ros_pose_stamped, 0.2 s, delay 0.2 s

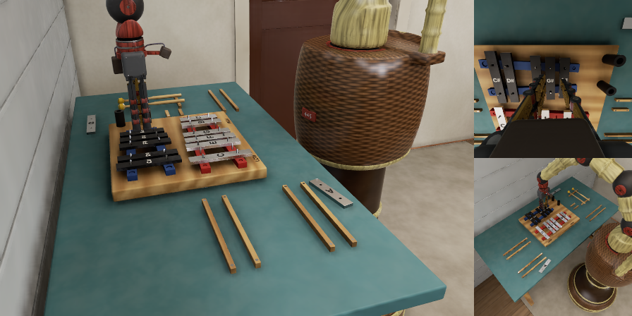R 675 -101 99, -1 0 -100, -21 -98 0, 35. Base. Camera 968 864 488, -46 -76 -46, -85 52 -1
pose: {position: {x: 0.6750, y: -0.1008, z: 0.0989}, orientation: {x: 0.994, y: -0.107, z: -0.002, w: 0.001}}
gripper: {position: 0.0345}
base: {forward: 0.0000, left: 0.0000, turn_left: 0.000}

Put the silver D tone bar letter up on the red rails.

pose: {position: {x: 0.6932, y: -0.1761, z: 0.1262}, orientation: {x: 0.996, y: 0.093, z: -0.002, w: 0.000}}
gripper: {position: 0.0370}
base: {forward: -0.0001, left: -0.0001, turn_left: 0.000}
